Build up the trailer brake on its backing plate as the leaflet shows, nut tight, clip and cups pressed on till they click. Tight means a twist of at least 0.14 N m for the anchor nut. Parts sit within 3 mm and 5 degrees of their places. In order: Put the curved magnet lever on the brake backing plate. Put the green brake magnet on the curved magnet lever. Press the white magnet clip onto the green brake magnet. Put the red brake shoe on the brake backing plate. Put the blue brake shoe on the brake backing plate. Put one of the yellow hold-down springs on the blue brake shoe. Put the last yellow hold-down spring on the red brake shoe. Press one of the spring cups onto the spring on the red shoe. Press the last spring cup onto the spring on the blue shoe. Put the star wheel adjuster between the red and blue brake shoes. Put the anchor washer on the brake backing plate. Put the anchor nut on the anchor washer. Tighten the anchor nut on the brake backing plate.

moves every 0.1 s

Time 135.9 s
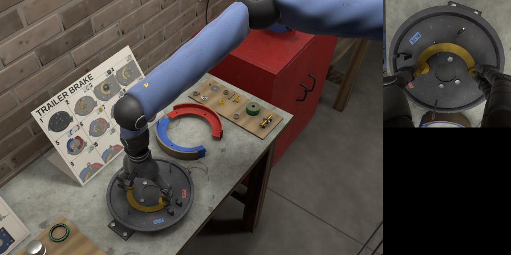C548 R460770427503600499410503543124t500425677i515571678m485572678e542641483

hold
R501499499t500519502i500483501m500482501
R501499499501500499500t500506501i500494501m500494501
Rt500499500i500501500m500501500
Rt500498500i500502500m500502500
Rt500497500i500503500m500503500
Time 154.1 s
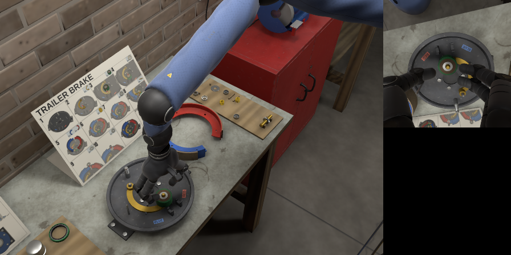C548 R474758422499600500420499439043t500467661i515532662m485532662e545628492

R513484542500480499500t500503498i500499498m500499498
R517495554500472499500t500507497i500492497m500493497
R518503556500467500500t500504498i500497499m500497499
R517504555500463500500t500500499i500498499m500498499e522487530
R516505554501460500500t500504498i500497499m500498499e521483526
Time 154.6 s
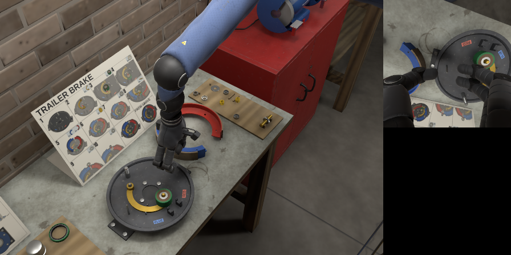C548 R482756451500600499465499407038t500469659i515530661m485530661e557617511

R516504550501459500500t500510496i500493497m500493497e519485522
R516503548501458499500t500515494i500489496m500490496e518487520
R515505548500459499500t500512495i500491496m500491496e517489518
R515505548500458500500t500494503i500503502m500502502e516486515
R515504548500458500500
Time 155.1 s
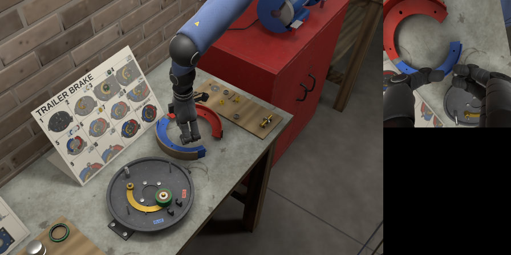C548 R491759479501600499543499410016t500482654i515520657m485521657e568608522

R515504548501458500500
R515505547501458501500m500503501e513490511
R515505548500459501500e512488509
R515504549500459500500e511491508
R515504550501460500500e514500513
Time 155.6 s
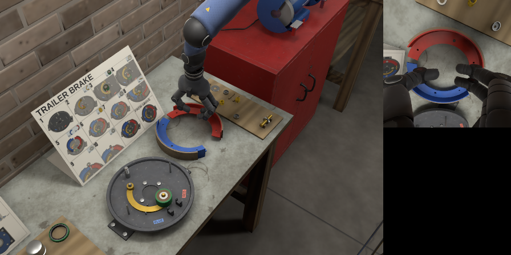C548 R498763507501600499595499469032t500472659i515526660m485526660e576600528

R517505551501463500500e519508519
R517506551501466500500e524516524
R516507550501470501500e526525526
R514509545500476501500e525527524
R510511532500484500500e516527516
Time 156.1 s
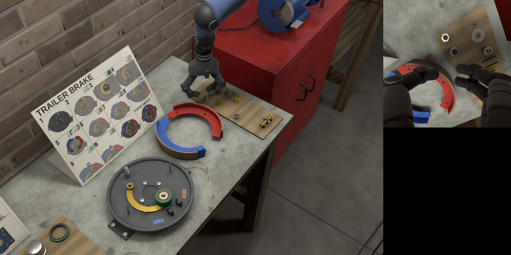C548 R507767535500600499595500530032t500472659i515526660m485527660e591608542

R506510517501491500500e508523509
R502505505
hold
R501498498501500500500
hold
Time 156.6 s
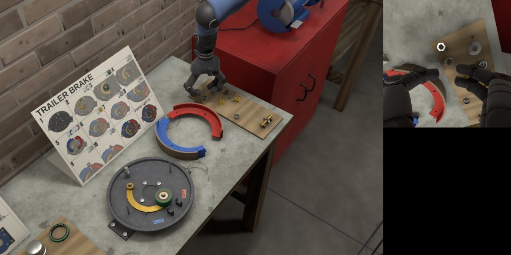C548 R508771540500600500593500537032t500472659i515526660m485527660e593613544

R501501501500502500500
R500509504500507500500e501522503
R499516506500511500500e504533506
R499521506500511501500e505537506
R499519503501509501500e502532503
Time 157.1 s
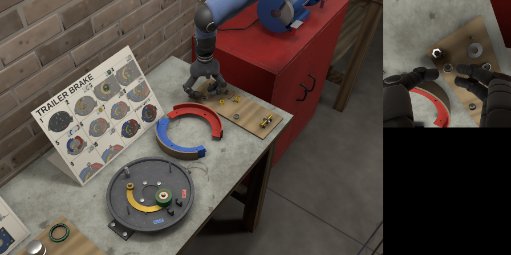C548 R508777543500600500597500525032t500472659i515526660m485527660e595623546

R501516500
R500508499e500519500
R501502498e501512500
hold
hold
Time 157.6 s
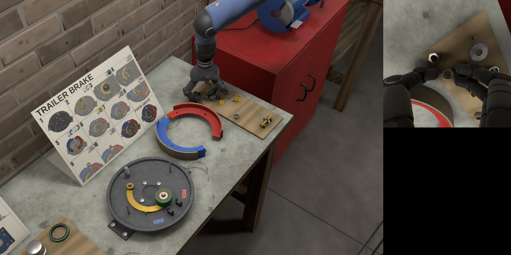C548 R508782543500600501598500521032t500472659i515526660m485526660e596630547

hold
R501498499t500508500i500494500m500494500
R501497499t500512500i500488500m500489500e500507500
Rt500506500m500489500e501508500
Rt500502500i500495500m500495500
Rt500498498i500500499m500499499
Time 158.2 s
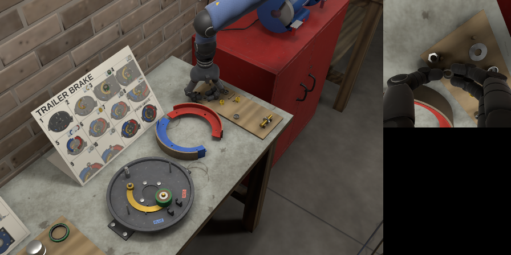C548 R508782543500600501598500521014t500480659i515516660m485517660e597631548

Rt500506495i500496497m500496497
Rt500512493i500491495m500491495
Rt500513493i500490495m500490495
Rt500511495i500490496m500488495
Rt500508497i500492497m500491496
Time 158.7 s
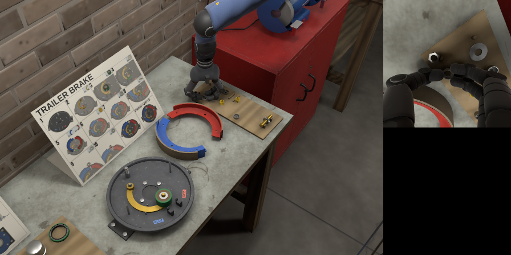C548 R508782543500600501598500521011t500483656i515515659m485517659e597631548

hold
Rt500507497
R501496498i500494497m500492497
R500483494t500506498
R497469487500499500500m500493497
